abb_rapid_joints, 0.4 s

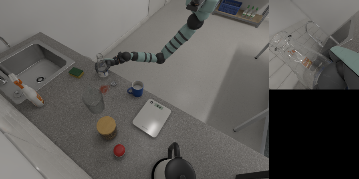R joints 42 29 86 -19 -25 93, 633 -394 1011, 97 21 -6, 22 -97 6, 39, tips 19 12 123, 23 71 124, 5 61 129, -13 68 121, -35 78 109. Torso joints 163. Base. Camera 1064 196 1758, -48 -32 -82, -57 82 1
MoveAbsJ [41.7,29.5,86.0,-19.1,-24.9,93.0], vmax, fine, tool0;
g_MoveTo 39.4;
Set_thumb [19.0,11.8,122.9];
Set_index [22.7,71.1,123.9];
Set_middle [5.0,61.4,128.9];
Set_ring [-12.6,67.6,121.4];
Set_little [-34.6,78.3,109.2];
Set_torso [162.5];
Set_base [0.0,0.0,0.0];

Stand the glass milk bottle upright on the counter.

MoveAbsJ [41.6,28.4,83.1,-18.0,-21.4,91.4], vmax, fine, tool0;
g_MoveTo 24.3;
Set_thumb [19.0,51.7,113.1];
Set_index [22.7,64.6,123.0];
Set_middle [5.0,36.3,118.8];
Set_ring [-12.7,63.9,120.5];
Set_little [-34.5,75.9,109.4];
Set_base [0.0,0.1,0.0];
